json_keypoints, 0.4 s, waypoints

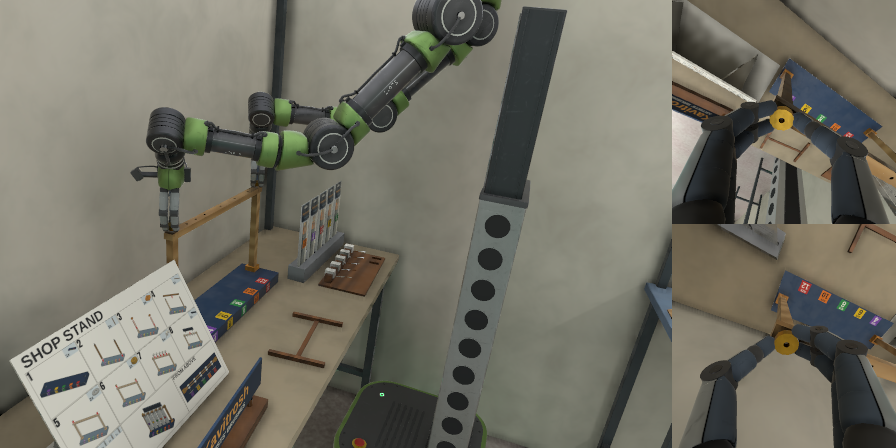R 602 86 335, -2 3 -100, -50 86 4, 18, tips 0 -17 145, 12 17 146, -12 18 146. L 586 513 337, -2 3 -100, 50 -87 -4, 16, tips 0 17 144, 12 -16 146, -12 -17 146. Base. Camera -125 1424 794, 30 -88 -36, -93 -36 10
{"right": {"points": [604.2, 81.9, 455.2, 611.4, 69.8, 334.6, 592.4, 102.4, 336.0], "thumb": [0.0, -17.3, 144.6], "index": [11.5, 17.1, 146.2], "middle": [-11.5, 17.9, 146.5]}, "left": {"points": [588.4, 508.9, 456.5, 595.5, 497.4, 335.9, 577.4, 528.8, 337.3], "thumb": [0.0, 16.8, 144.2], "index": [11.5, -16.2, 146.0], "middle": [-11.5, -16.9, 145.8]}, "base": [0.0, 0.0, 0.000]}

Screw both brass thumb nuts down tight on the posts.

{"right": {"points": [602.7, 82.4, 455.8, 603.6, 74.3, 335.4, 598.6, 98.2, 336.3], "thumb": [0.0, -16.7, 144.4], "index": [11.5, 17.0, 146.1], "middle": [-11.5, 17.5, 146.5]}, "left": {"points": [586.5, 509.5, 457.0, 588.4, 502.2, 336.7, 583.8, 524.7, 337.4], "thumb": [0.0, 16.1, 144.0], "index": [11.5, -15.7, 146.0], "middle": [-11.5, -16.4, 145.8]}}
